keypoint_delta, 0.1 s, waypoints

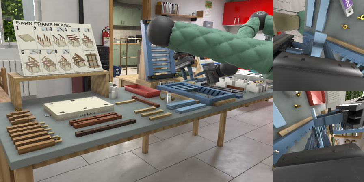R 354 227 1312, -54 42 72, -26 -91 34, 24. L 306 232 1313, 26 91 -34, -55 42 72, 35. Base. Camera 364, 1 23 97, 100 -3 0

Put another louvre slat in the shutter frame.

R494506510500500500500500500 L500500500519485475481515525 B500500500
